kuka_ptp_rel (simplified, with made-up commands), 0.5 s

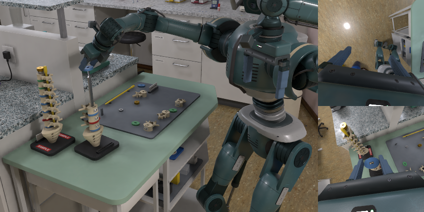R joints 107 32 -96 77 -117 108 101, 595 -302 1168, 29 -60 -75, -90 -43 0, 45. L joints -2 124 32 107 -47 103 -147, 323 334 1261, 0 0 -100, 0 -100 0, 110. Torso joints 429. Base. Camera 954 999 1639, -40 -80 -44, -89 46 -2

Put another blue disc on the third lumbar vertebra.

R: PTP_REL {A1 1.14, A2 0.10, A3 -3.42, A4 0.70, A5 2.01, A6 -2.07, A7 1.60}
R: GRIP(42.1)
L: PTP_REL {A1 0.00, A2 -0.05, A3 -0.03, A4 0.08, A5 -0.04, A6 -0.05, A7 0.03}
